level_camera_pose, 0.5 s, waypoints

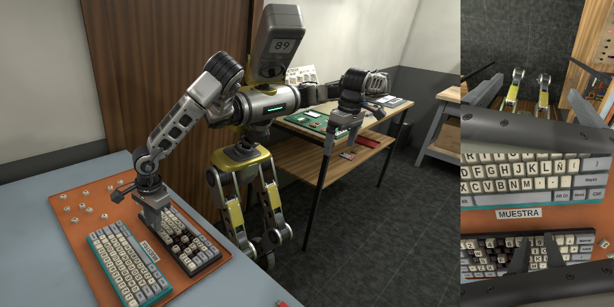R -197 558 595, 0 100 0, -78 0 62, 25. L 359 376 768, 0 100 0, -82 0 -57, 110. Base. Camera 619, 2 47 88, 100 -4 0
R451639399500600500422500562025 L590594442500600500418500443110 B500500500

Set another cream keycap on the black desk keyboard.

R417640414500600500400500498025 L590594442500600500419500442110
